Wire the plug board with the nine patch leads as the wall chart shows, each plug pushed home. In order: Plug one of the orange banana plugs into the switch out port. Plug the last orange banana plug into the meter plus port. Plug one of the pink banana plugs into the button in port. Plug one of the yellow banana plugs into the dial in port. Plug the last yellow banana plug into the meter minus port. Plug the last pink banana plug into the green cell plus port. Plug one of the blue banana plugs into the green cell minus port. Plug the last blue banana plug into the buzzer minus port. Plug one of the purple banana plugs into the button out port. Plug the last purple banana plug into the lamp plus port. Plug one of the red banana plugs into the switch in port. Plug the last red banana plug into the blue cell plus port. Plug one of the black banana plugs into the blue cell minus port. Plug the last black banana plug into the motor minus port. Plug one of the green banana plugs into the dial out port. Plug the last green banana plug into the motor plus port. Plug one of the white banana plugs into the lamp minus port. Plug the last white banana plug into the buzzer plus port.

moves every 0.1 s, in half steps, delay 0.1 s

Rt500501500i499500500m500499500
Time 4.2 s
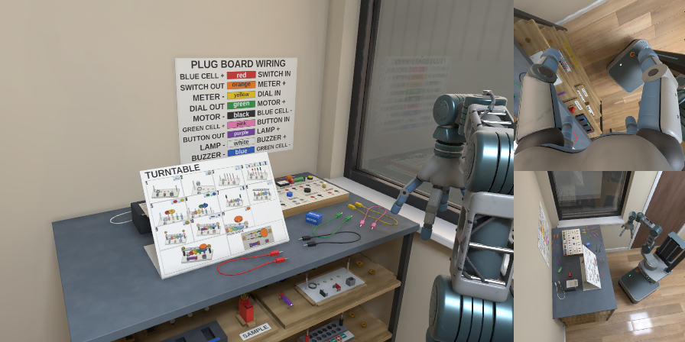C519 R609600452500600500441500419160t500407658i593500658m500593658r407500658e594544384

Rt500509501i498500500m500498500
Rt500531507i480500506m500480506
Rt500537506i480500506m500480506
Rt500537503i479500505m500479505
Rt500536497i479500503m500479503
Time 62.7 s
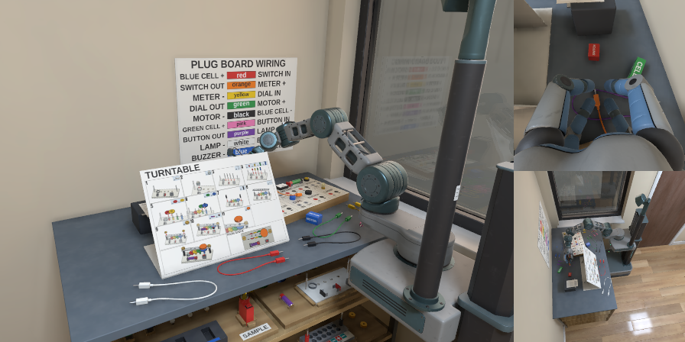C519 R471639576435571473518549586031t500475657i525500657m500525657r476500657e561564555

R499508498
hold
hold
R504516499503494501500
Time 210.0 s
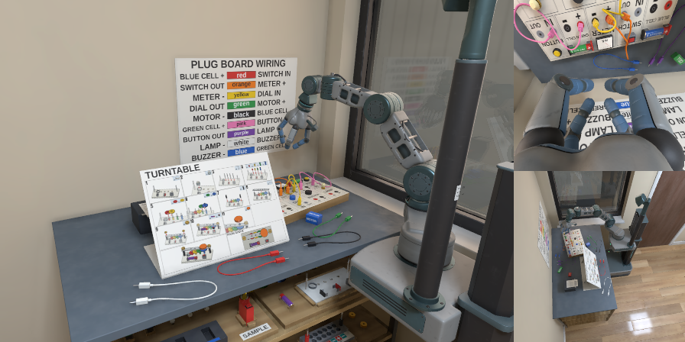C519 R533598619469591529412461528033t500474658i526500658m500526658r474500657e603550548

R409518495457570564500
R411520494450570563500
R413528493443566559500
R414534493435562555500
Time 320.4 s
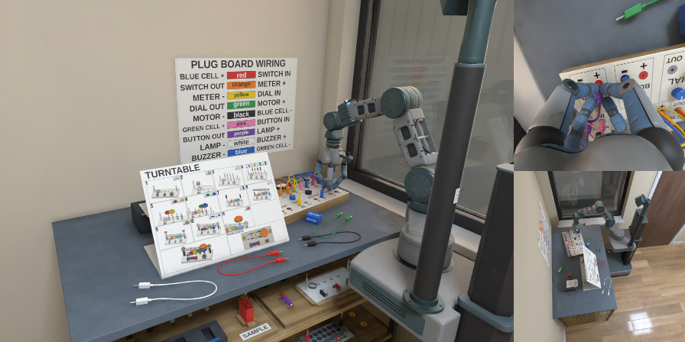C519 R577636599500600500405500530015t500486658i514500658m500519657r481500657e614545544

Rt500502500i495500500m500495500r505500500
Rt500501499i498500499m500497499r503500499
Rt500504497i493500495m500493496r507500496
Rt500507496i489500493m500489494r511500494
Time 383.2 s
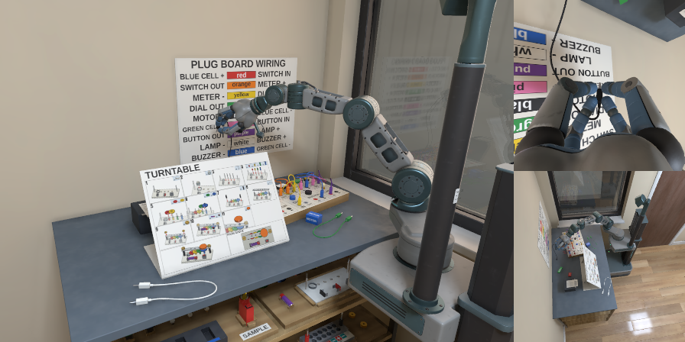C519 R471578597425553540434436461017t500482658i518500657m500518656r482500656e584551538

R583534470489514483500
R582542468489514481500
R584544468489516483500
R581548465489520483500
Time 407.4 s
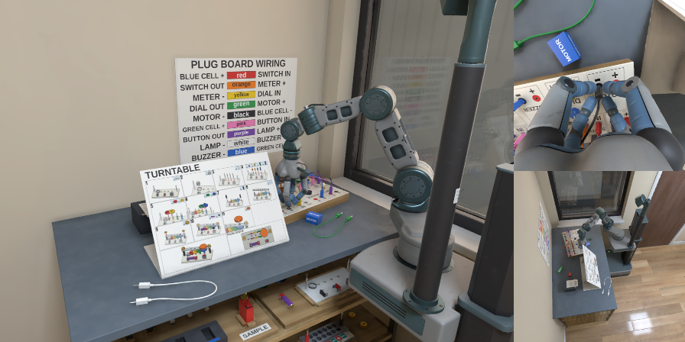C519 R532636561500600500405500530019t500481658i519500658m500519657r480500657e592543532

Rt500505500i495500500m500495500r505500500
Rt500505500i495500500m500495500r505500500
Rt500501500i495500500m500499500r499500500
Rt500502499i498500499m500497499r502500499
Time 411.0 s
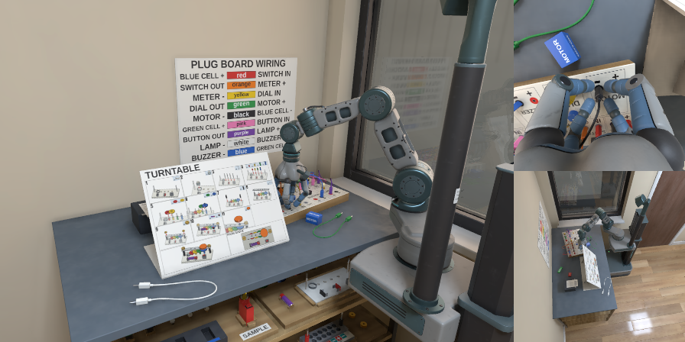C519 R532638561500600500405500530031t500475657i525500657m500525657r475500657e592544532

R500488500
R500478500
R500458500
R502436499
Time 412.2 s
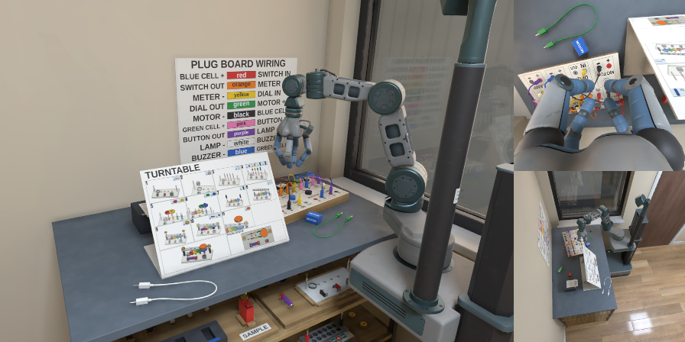C519 R532599560500600500405500530030t500475657i525500657m500525658r475500658e597538528

hold
hold
R523504498504482501500
R548508498511462500500
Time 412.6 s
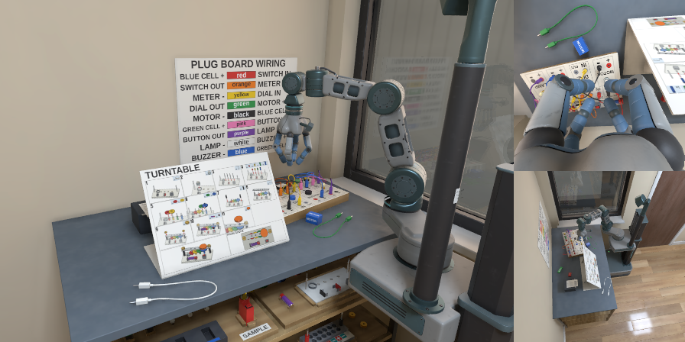C519 R532598560500600500405500530030t500475657i525500657m500525658r475500658e596538527

R566510495518446496500
R571512496523436492500
R572518493528428484500
R574522493532420470500
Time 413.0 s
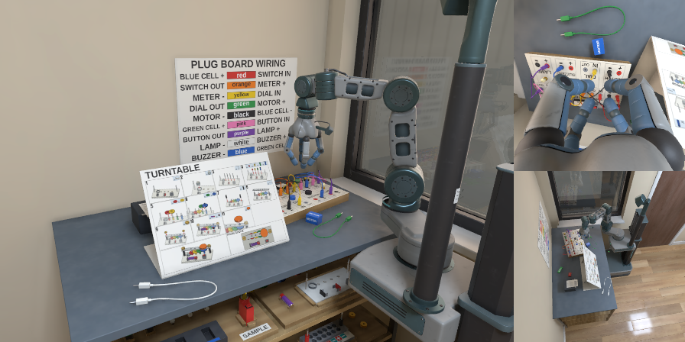C519 R544599560500599511400500495030t500475657i525500657m500525658r475500658e606535520

R576530492531416457500
R577540489523416447500
R583554489514420440500
R586570486509422431500
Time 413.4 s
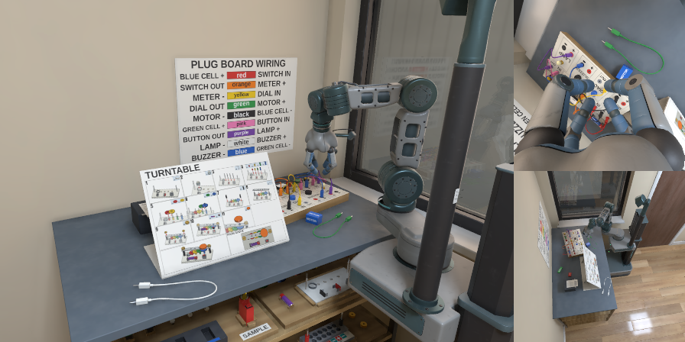C519 R560605559512593534424530443030t500475657i525500657m500525658r475500657e613534517

R581580484505424424500
R569578486504428422500
R555578489501438427500e431512478
R542590491498454437500e418528466
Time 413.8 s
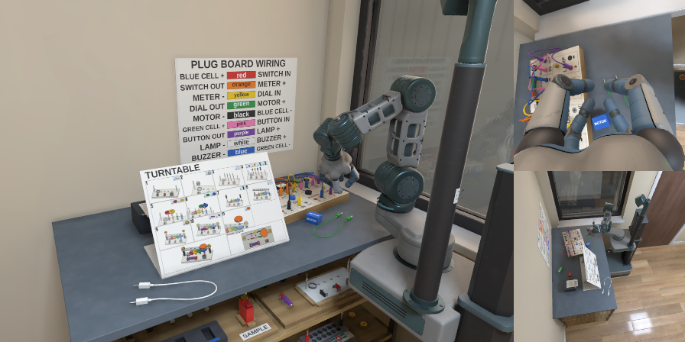C519 R578621557534579552489558419030t500475657i525500657m500525658r475500657e609534516

R534592494495472455500e423540468
R516576498494488477500e445532484
R506548498497496492500
R502520499
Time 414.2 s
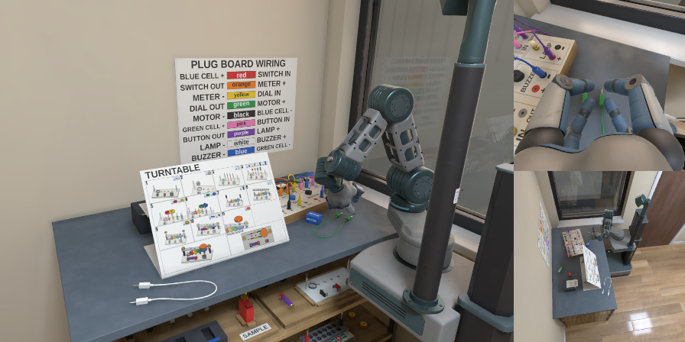C519 R585638556546565560528554421030t500475657i525500657m500525658r475500657e593541510

hold
R500500500
hold
R500508500498502501500
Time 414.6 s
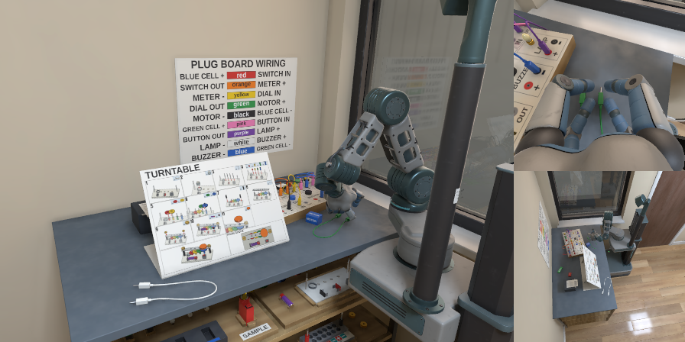C519 R585641556546565560529554421030t500475657i525500657m500525658r475500657e591542510

R502524499500504500500
R502534499
R502532499500502500500
R500524500
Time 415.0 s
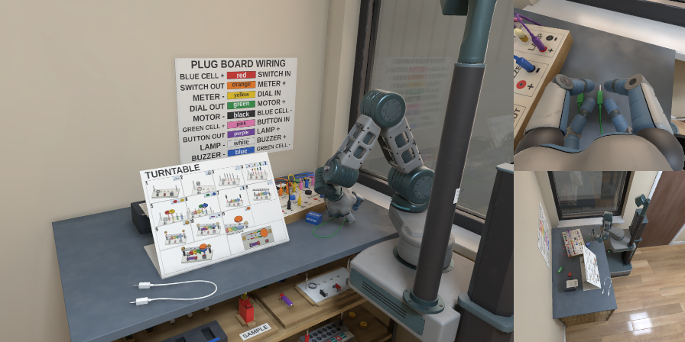C519 R585645556547565560527554420030t500475657i525500657m500525658r475500657e588544510

R500512500
hold
R500502500
Rm500502501r498500501
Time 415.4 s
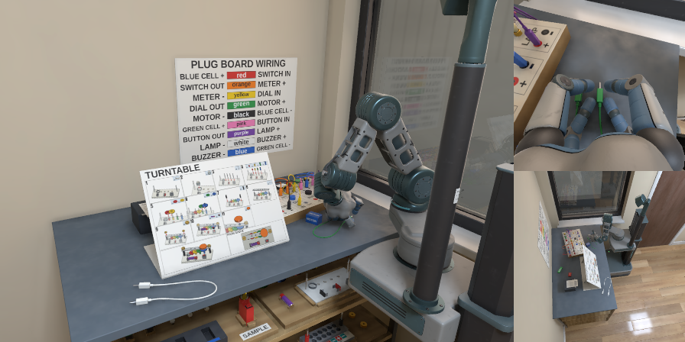C519 R585648555547565559527554420028t500475657i525500657m500523657r477500657e586546510

Rt500507500i493500500m500490499r509500499
Rm500488497r512500497
hold
Rr508500497
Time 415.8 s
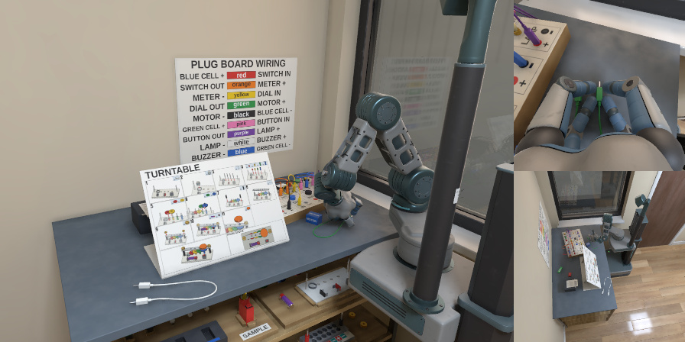C519 R585648556547565559527553420018t500481657i519500658m500518657r481500657e586546510

hold
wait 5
Rm500485494r514500494
Rm500482491r517500492
Rm500483491
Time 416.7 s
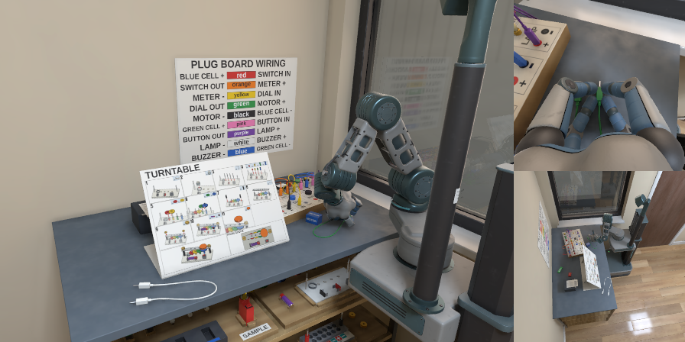C519 R585648556547566559527553420016t500482657i518500657m500518657r482500657e586546510

hold
hold
hold
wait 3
R501474502
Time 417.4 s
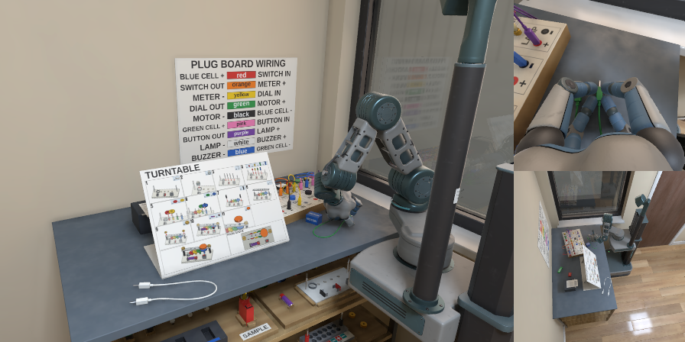C519 R585648556547566559527553420016t500482657i518500657m500517657r482500657e586546510

R503446503499502504500
R511420502502516529500
R519408506503534554500
R526412508500550572500
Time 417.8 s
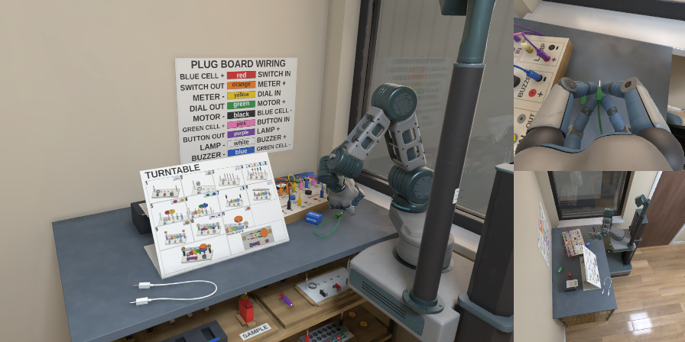C519 R586636556542572556513557419016t500482657i518500657m500517657r482500657e597540512

R526422508497560580500
R526426508492566579500
R530426506488570579500e667506463
R534414507483570576500
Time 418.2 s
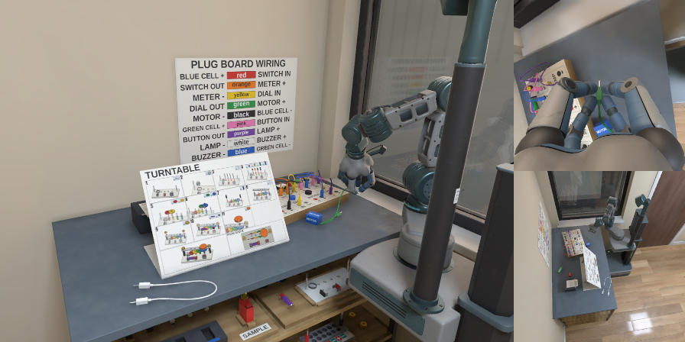C519 R591620557516590540448542426016t500482657i518500657m500517657r482500657e636535516

R540398505482564574500
R546388505491542565500
R551382501506522551500
R554378496521502535500
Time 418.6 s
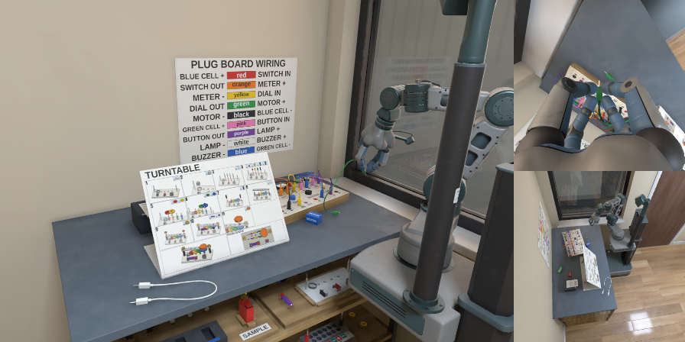C519 R599598558482593532412499452016t500482657i518500657m500517657r482500657e666540498

R554380496530492525500e567530431
R557382499535490519500e551524430
R561392505533494514500
R570438528518510496500
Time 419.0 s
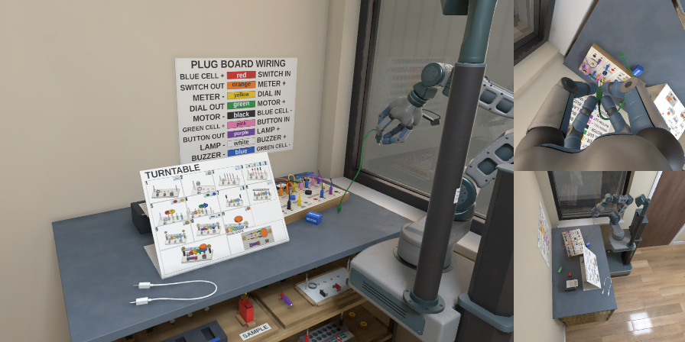C519 R611572558464579549415494447016t500482657i518500657m500517657r482500657e680547481

R568494554497526480500
R534552558484532478500
R488590549479526488500
R443600531482512502500
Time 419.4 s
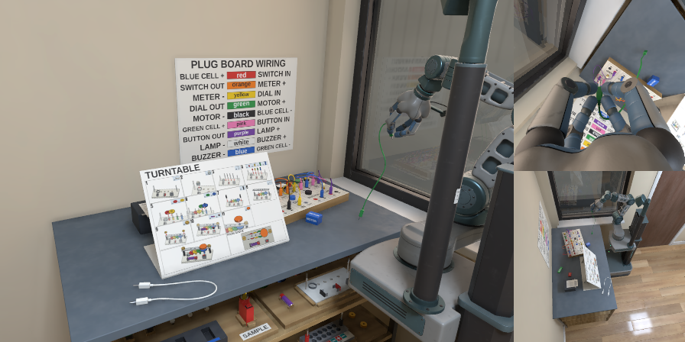C519 R621574567481584551408502462016t500482657i518500657m500517657r482500657e672540476

R412592510486500516500
R399584496490494525500
R393582492491492527500
R393584492489490527500
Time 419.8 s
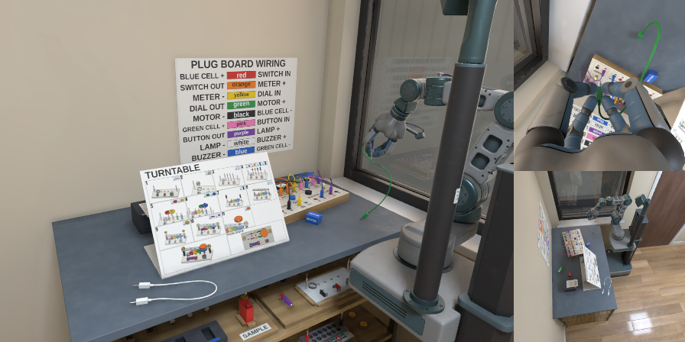C519 R603593569472586543408488463016t500482657i518500657m500517657r482500657e666538483

R394584494489490529500
R394584494489490529500
R395584493491492527500
R400584489492494526500
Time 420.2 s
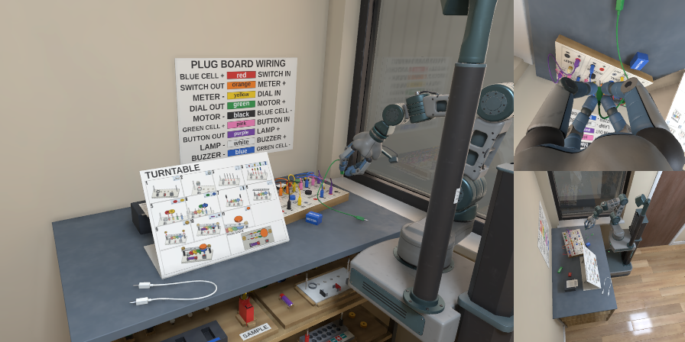C519 R581610568453581535414468459016t500482657i518500657m500517657r482500657e658536493

R409582488494498524500
R422566501495500517500
R430550517
R441538525499500504500
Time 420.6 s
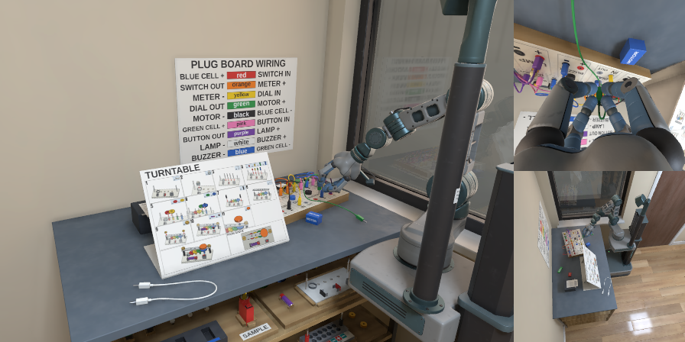C519 R563625568442576531420455460016t500482657i518500657m500517657r482500657e646534507

R453532528501500502500
R471532521
R483534511e473512527
R494524502
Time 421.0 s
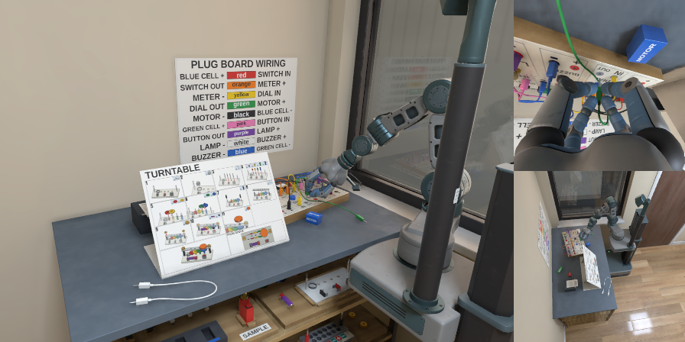C519 R554632573442575530420455460016t500482657i518500657m500517657r482500657e635535518

hold
hold
R498500501
R500500500500502500500
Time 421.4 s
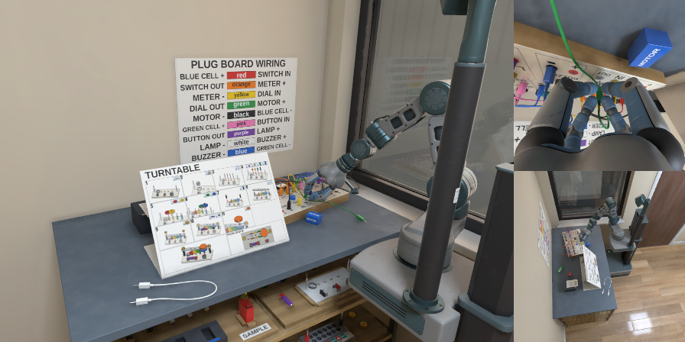C519 R554634573441575531421455460016t500482657i518500657m500517657r482500657e633537519

R499500498500512500500
R496502495500522500500
R495502491500532500500
R494500494500536500500
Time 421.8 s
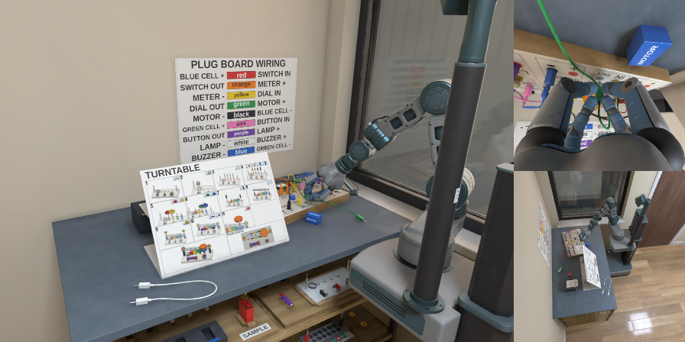C519 R553634573445575537417454469016t500482657i518500657m500517657r482500657e632536518

R494500494500538500500
R494500494500538500500
R494500494502538499500
R494500496501536497500
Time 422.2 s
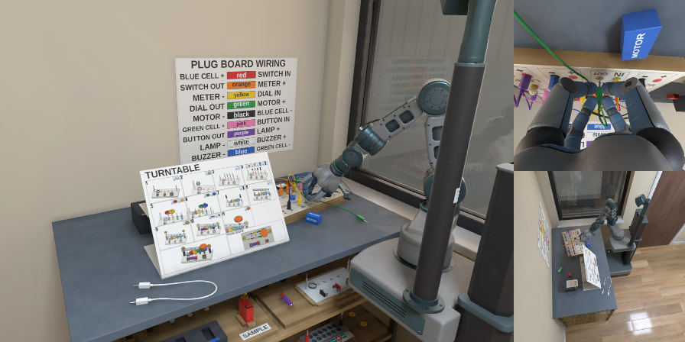C519 R553634572457575550411454493016t500482657i518500657m500517657r482500657e628536516

R495500498500524500500
R497500499
hold
hold
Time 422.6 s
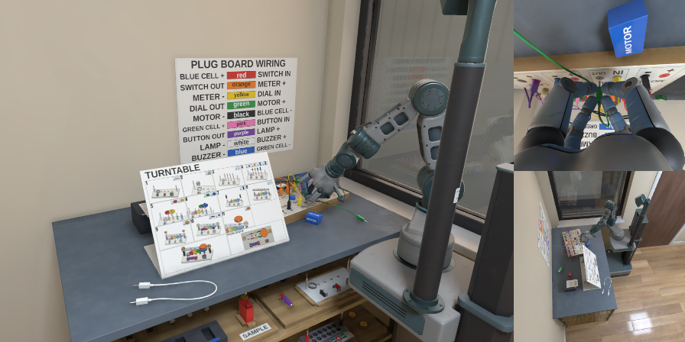C519 R552634571464575556411454505016t500482657i518500657m500517657r482500657e622537516

R500502500499500498500
R500502500497500497500
R500504500
R500506500
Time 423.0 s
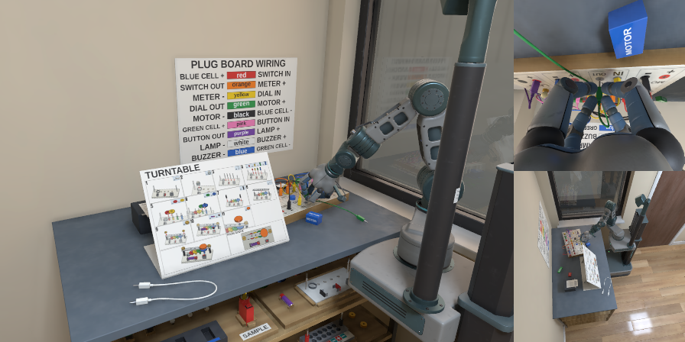C519 R552635571465576555411455506016t500482657i518500657m500517657r482500657e622537516

R500508500
R500506500
R500506500
R500506500
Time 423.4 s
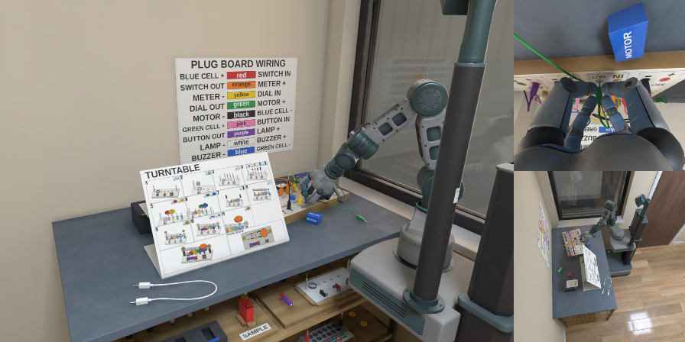C519 R552636571465576555411455506016t500482657i518500657m500517657r482500657e621537516

hold
hold
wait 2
R500508500
R500512500
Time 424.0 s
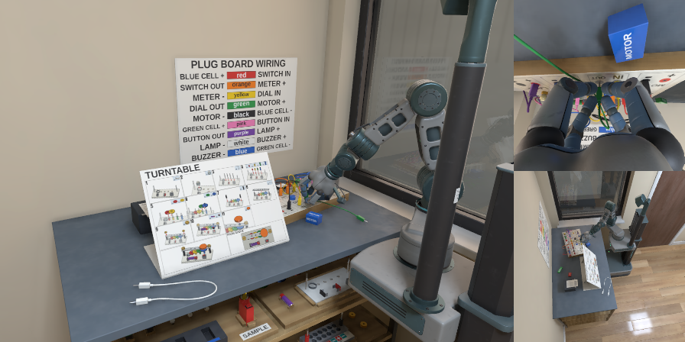C519 R552636571465576555411455506016t500482657i518500657m500517657r482500657e621537516

R500514500
hold
R501508502
hold
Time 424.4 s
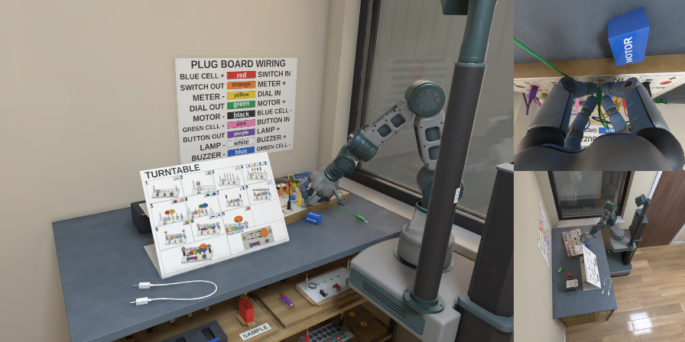C519 R552638571465576555411455505016t500482657i518500657m500517657r482500657e620537516

hold
hold
R500506500m500492496r508500496
Rm500500501r501500500
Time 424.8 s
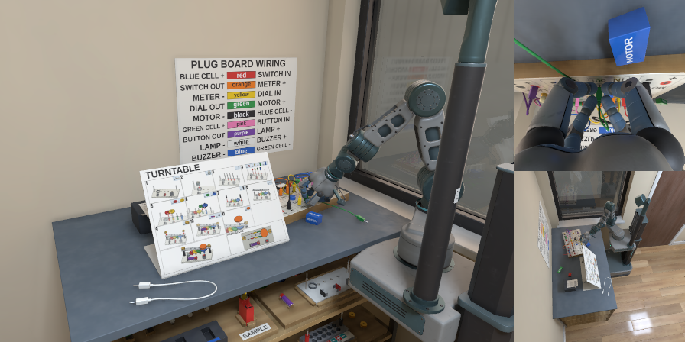C519 R552638571465576555411455505016t500482657i518500657m500517657r482500657e620537516

R498504501497498497500t500498500i502500500m500502500r498500500
R499504503493498492500t500495500i505500500m500504500r496500500
R496498508486494486500t500494500i507500500m500505499r495500499
R495492508479490478500t500495500i505500500m500505499r495500499
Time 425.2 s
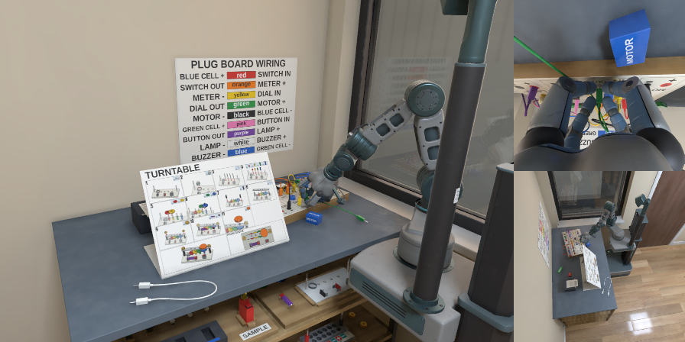C519 R552639571467579552409459506022t500479657i520500657m500521658r478500658e619537517

R491490512468484469500m500505500r497500500
R488490515459480464500m500505500r499500500
R487492517455476463500m500505501
R487494517456474465500m500505501
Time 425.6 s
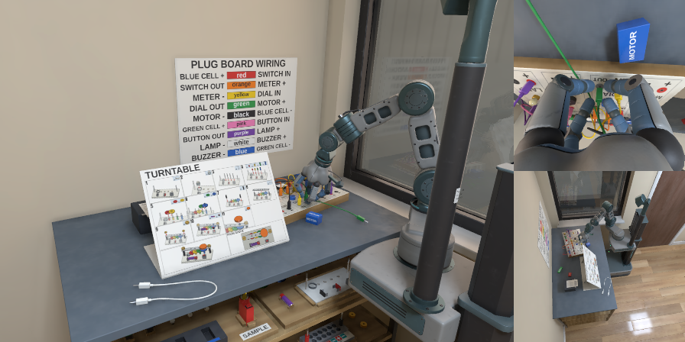C519 R551637573480593532403478503029t500475657i524500657m500523656r475500657e617538523

R490498514461478469500
R491502512468484477500m500504502
R496502506481492488500
hold
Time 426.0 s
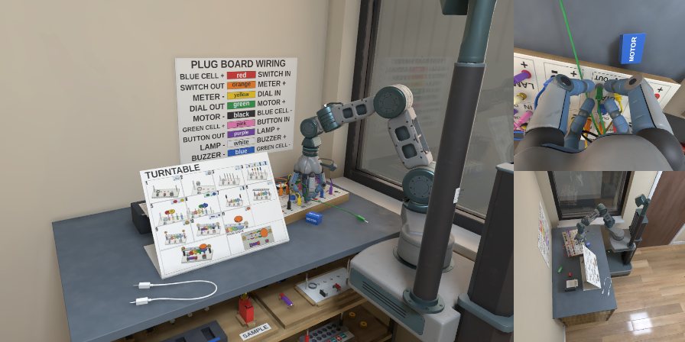C519 R550637575499600501401499490031t500475657i524500657m500526657r475500657e605542534

hold
Rm500501501
Rm500500501
hold
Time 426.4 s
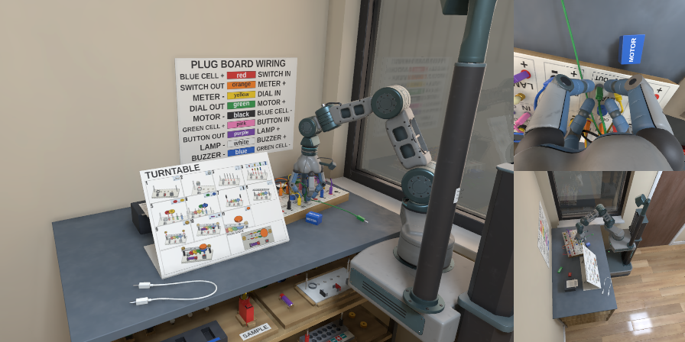C519 R550637575500600500401500489032t500475657i524500657m500526658r475500657e603543536

Rt500505500i495500500m500494500r504500500
Rm500493499
Rt500505500i495500500m500493499r504500500
Rt500505500i495500500m500494499r504500500
Rt500505500i495500500m500495500r504500500
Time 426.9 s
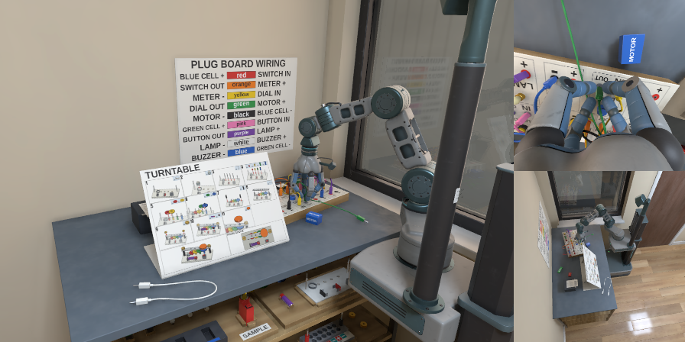C519 R550637575500600500401500489020t500481657i519500657m500520657r479500657e603543536

Rt500505500i495500500m500495500r504500500
Rt500505500i495500500m500496500r504500500
Rt500500499i495500500m500501500r504500500
Rt500502499i498500499m500497499r501500500
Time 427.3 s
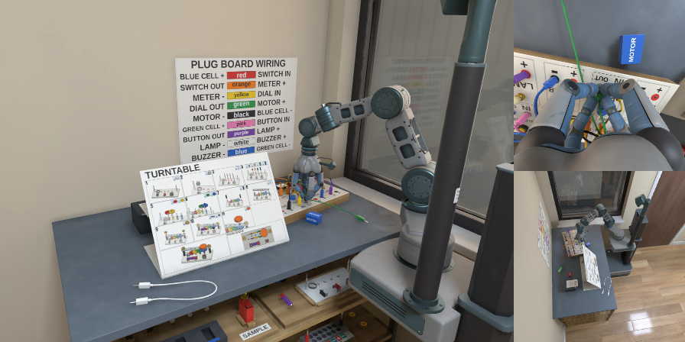C519 R550637575500600500401500489012t500485658i515500658m500516658r482500658e603543536

Rt500514493i480500489m500479489r519500490
Rt500525485i465500474m500463475r535500476
Rt500531478i457500462m500455462r543500463
hold
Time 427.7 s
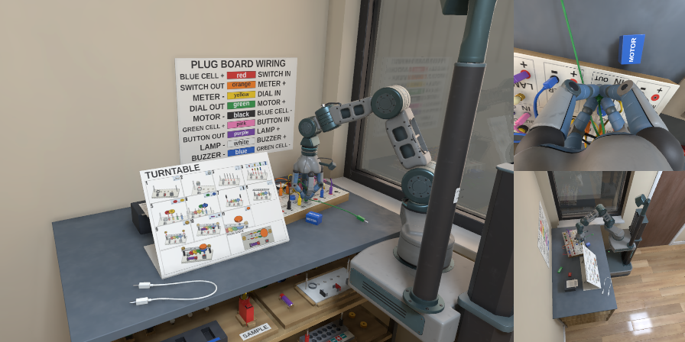C519 R550637575500600500401500489006t500488656i511500657m500513657r486500656e603543536

Rr541500465
hold
hold
R500500500
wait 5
R500504500
R502508499
R502512499
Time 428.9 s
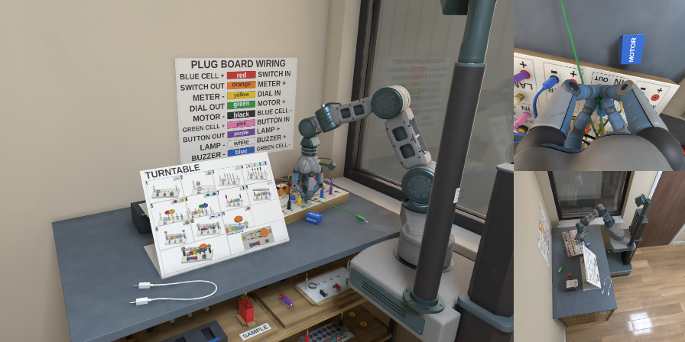C519 R550637575500600500401500489005t500489656i511500656m500513657r486500656e603543536

R502514499
R502516499
R502520499
R502522499
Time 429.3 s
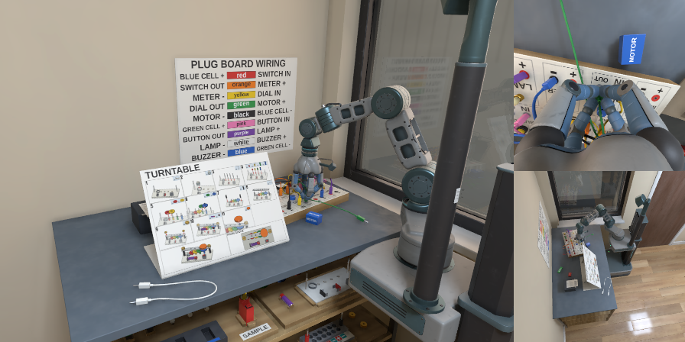C519 R550638575499600500401499489005t500489656i511500656m500513657r486500656e603543536

R502524499
hold
hold
R500514500t500528480i460500464m500458464r540500466
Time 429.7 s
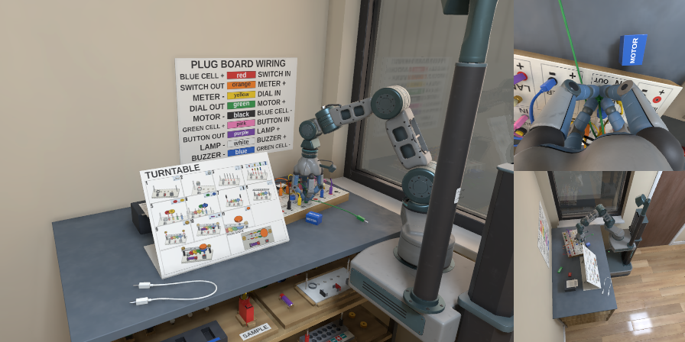C519 R550639575499600500401499489005t500489656i511500656m500513657r487500656e603543536

R500510500t500519487i470500476m500468476r530500477
R500508500t500501496i493500493m500491492r508500493
R500506500t500488501i512500501m500509500r491500501
R500504500t500486502i514500502m500512501r489500502
R500500500t500486504i515500503m500514503r488500503
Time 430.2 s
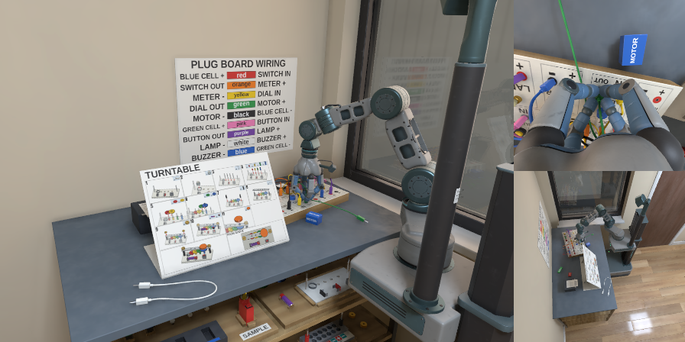C519 R550639575499600500401500489009t500486654i513500655m500514655r485500655e603544536

R500498500t500495502i508500502m500512503r493500502
Ri502500501m500509502r498500501
R500498500t500502500i499500500
R500494500r501500500
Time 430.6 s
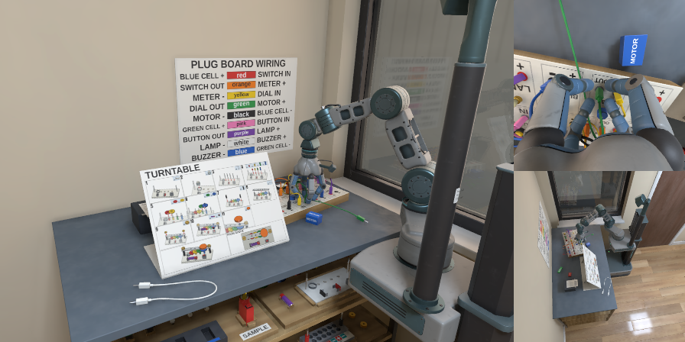C519 R550639575500600500401500489034t500474658i526500658m500527658r475500658e603544536

R500488500m500502501
R498478501m500500501
R498462501m500499500
R500444500m500498500
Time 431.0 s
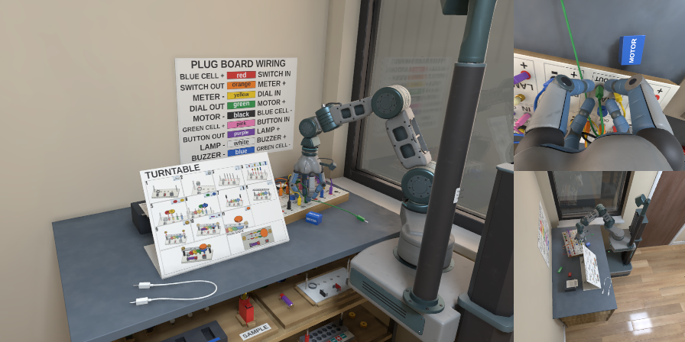C519 R550636575500600500401500489035t500475658i525500658m500529658r475500658e604543535

R502422499
R500406500m500497499
R500402500m500497499
R500406500
